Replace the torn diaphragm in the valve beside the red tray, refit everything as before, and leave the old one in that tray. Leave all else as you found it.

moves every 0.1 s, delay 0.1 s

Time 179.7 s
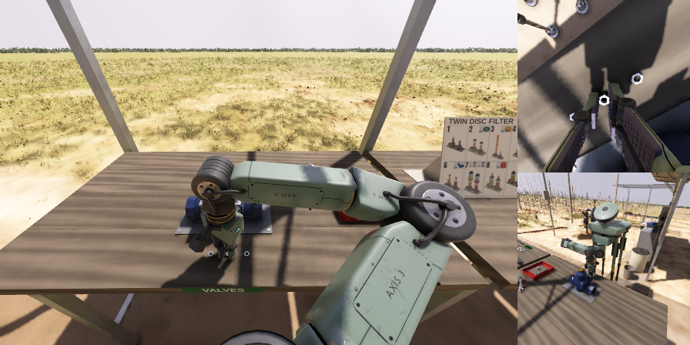C536 R480608314500600500418500557012e569555298

R522459510500507500500
R535459518500509500500
R544464524500509500500
R549468531500509499500e514487466
R545473535500509499500e507480471
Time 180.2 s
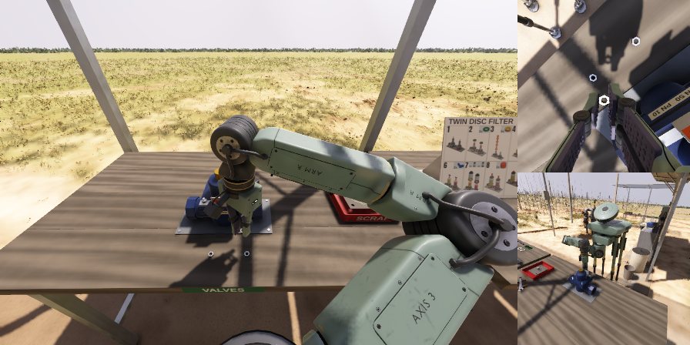C536 R495589322499600500426499567012e576552285

R532478539500509499500e498482489
R516482543500508499500
R493487546500507499500
R475489548501508499500
R461492546502509499500e463490545
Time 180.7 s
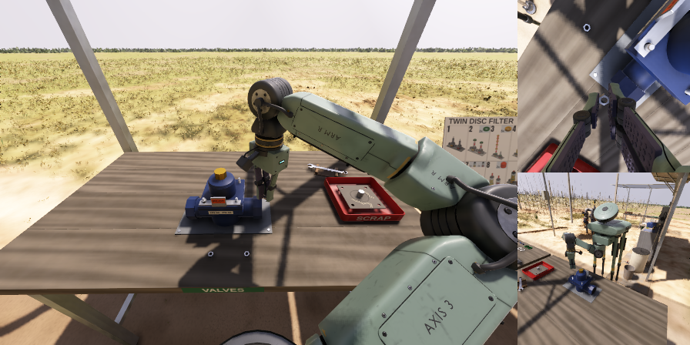C536 R504579343500600499436501577012e568544291

R456495541502509500500
R459498534501507500500
R468499524501505500500
R481499513501503500500
hold
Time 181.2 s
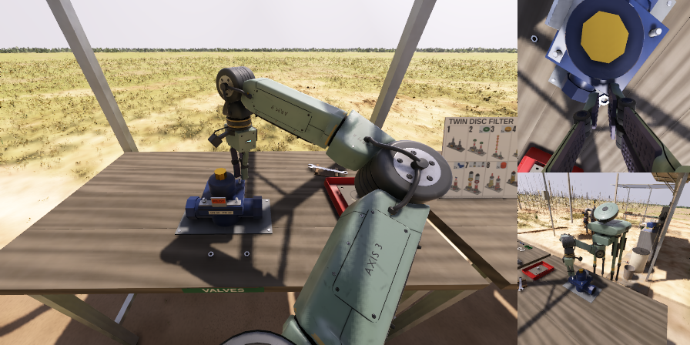C536 R486576360500600500446501584012e553541306

hold
hold
R500507500500500501500
R500512500499500501500
R500515500499500501500
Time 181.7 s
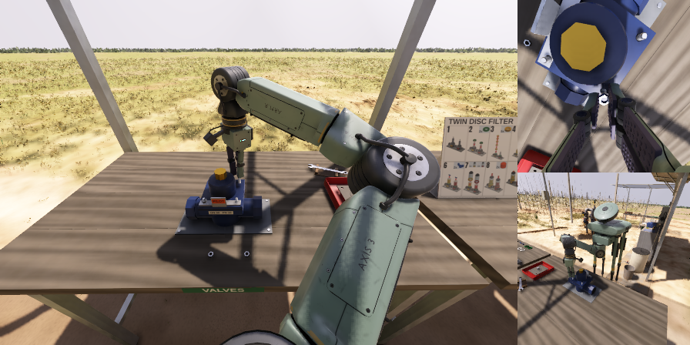C536 R485578360500600500447500585012e554542307

R500513500499504501500
R500509500498525501500
R500503500498548501500e500493496
R500501500498561500500e499493496
R500501500497563499500e500500500
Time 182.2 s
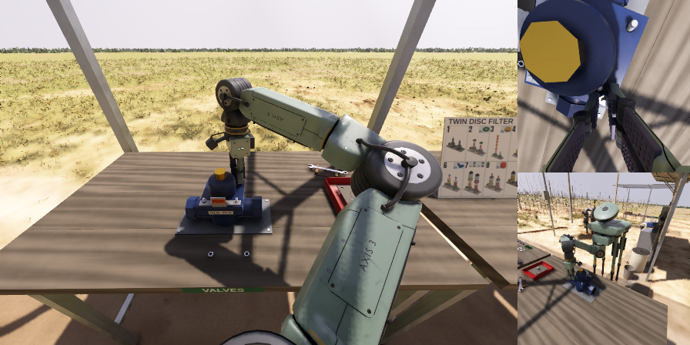C536 R485582360498600498477502597012e554542306

R500501500497563499500e499499500
R500501500498560499500e500503502
R500501500499538499500
R500501500499515499500
hold
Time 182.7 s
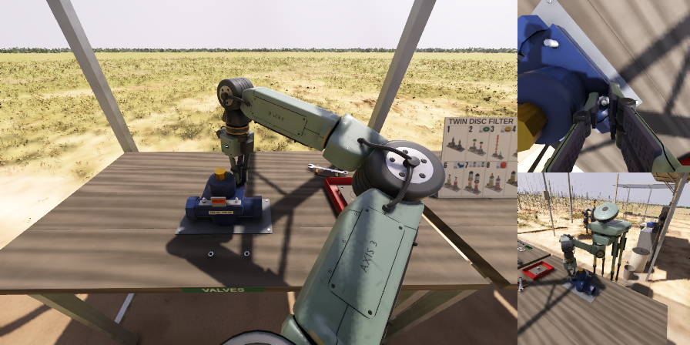C536 R485582360497600497570504572011e554541306

R500501500500500500500
hold
R500501500500500500510
R500501500500500500503
R500500500
R500495500
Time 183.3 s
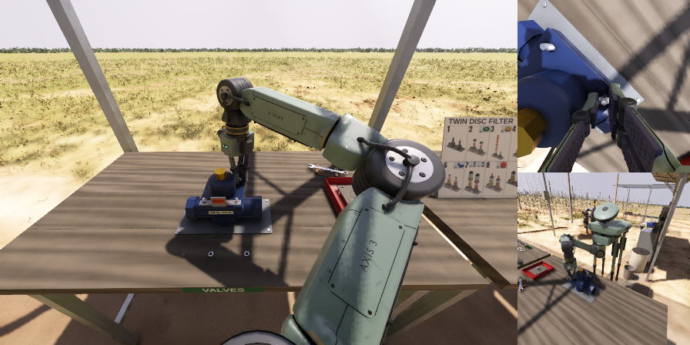C536 R485583360497600497571504571015e554541305

R499491502
R490493508
R484499513
R492506505
R507508492
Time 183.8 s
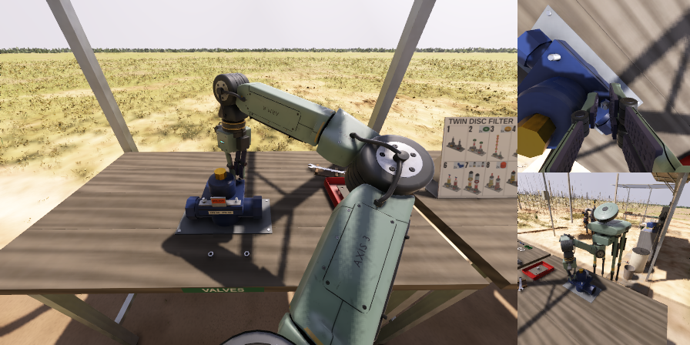C536 R481580364497600497570504571015e550541309

R522506479
R526504475
R519500481
R507497493
R490495509
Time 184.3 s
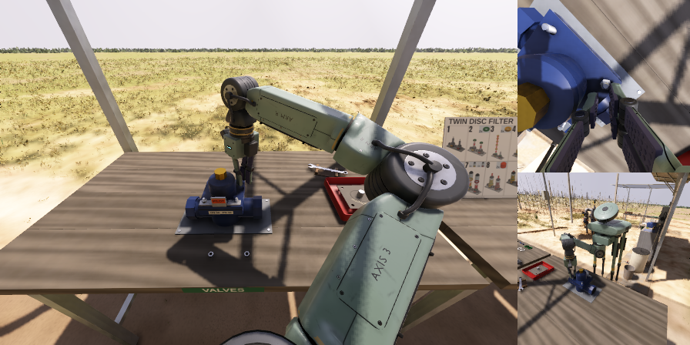C536 R489581356497600498571504571015e559541301

R478496521
R476501524
R482506518
R496508504500500500500
R510508490
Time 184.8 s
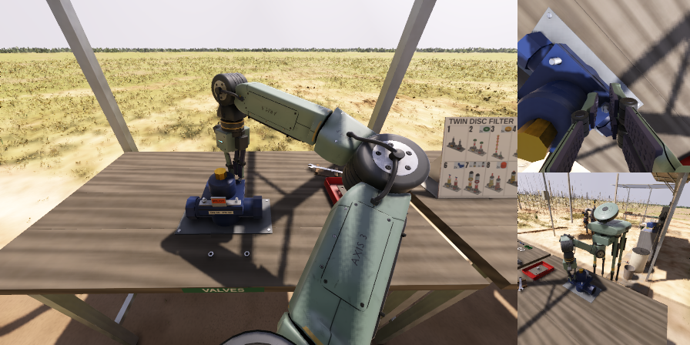C536 R480581364497600497570504571015e549541309

R523506478
R528505473
R521501480
R507497493
R490495509
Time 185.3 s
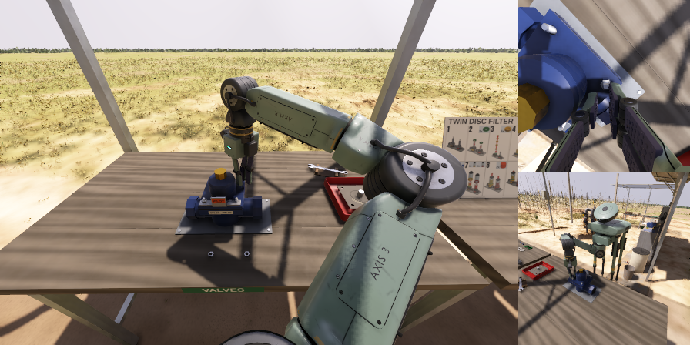C536 R489581356497600498570504571015e558541301

R479496520
R476501523
R481506519
R496508504
R511508490
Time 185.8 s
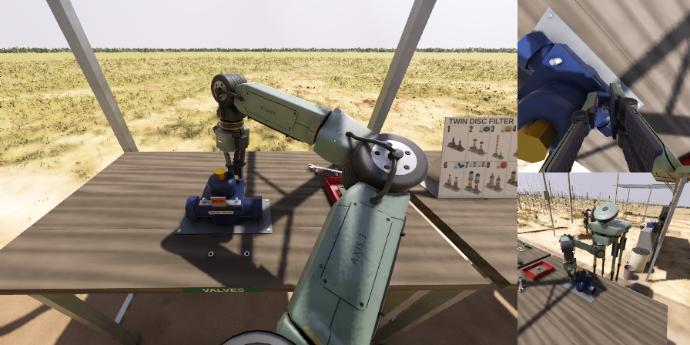C536 R480581364497600496570505571015e549541309

R523506478
R527504474
R520501480
R508497493
R490495509
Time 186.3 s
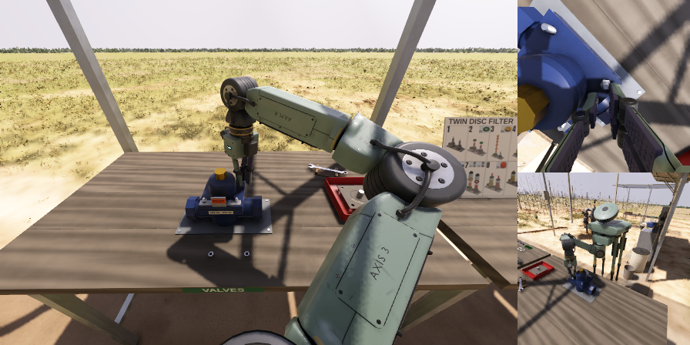C536 R489581356497600498570504571015e558541302

R478496520
R476501523
R482506518
R497508504
R511508490
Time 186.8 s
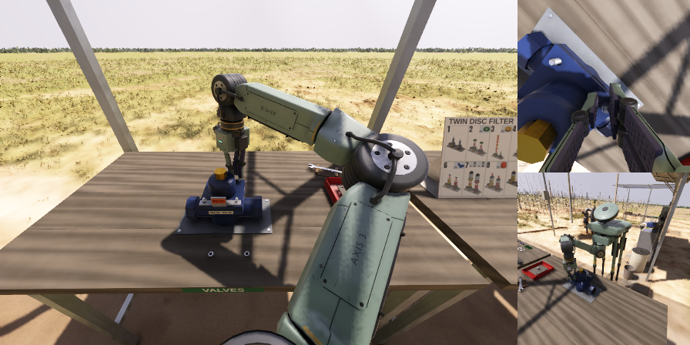C536 R480581364497600496570505571015e550541309

R522506479
R527504474
R520501480
R508497492
R490495509
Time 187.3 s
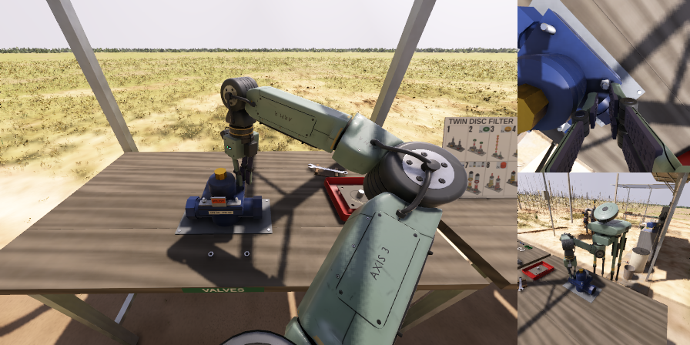C536 R489581356497600497570504571015e558541301

R478496521
R476501523
R482506517
R497508504
R511508490
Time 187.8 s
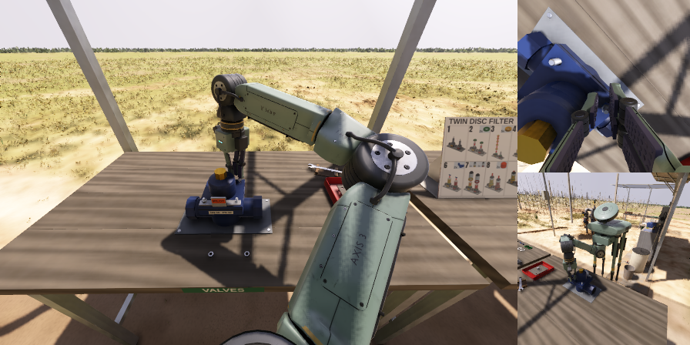C536 R481581364497600496570505571015e550540309

R523506478
R526504474
R520501481
R508497493
R494496507
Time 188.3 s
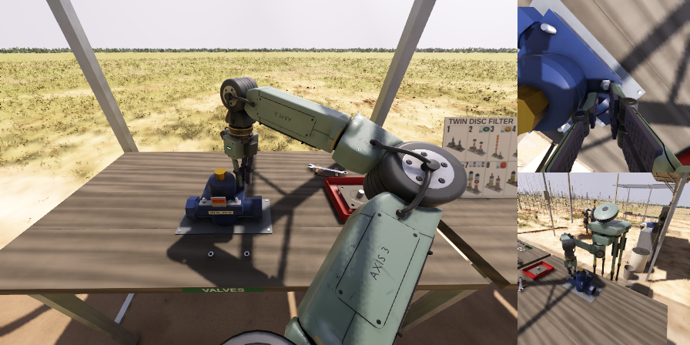C536 R489581356497600497570504571015e558541301

R486498516
R489500514
hold
hold
hold
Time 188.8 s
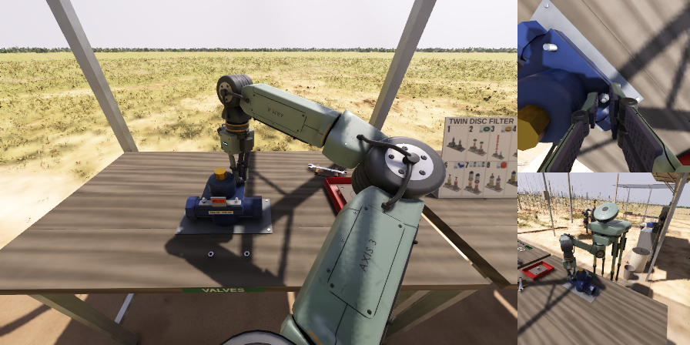C536 R485581361497600497570505571015e554540305

R490501508
R482503514
R490506506
R507508492
R522506479
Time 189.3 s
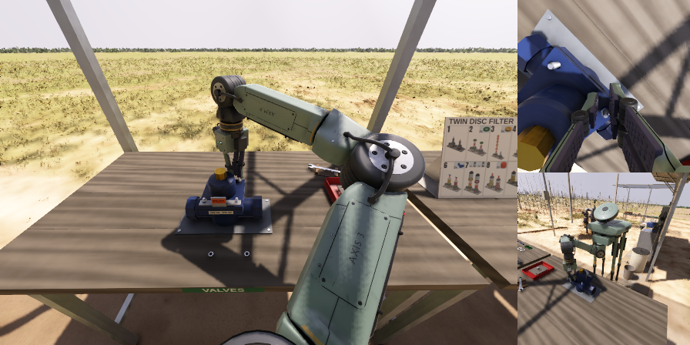C536 R481582363497600497570504571015e551540308

R527504474
R519501481
R508497492
R490495509
R478496521
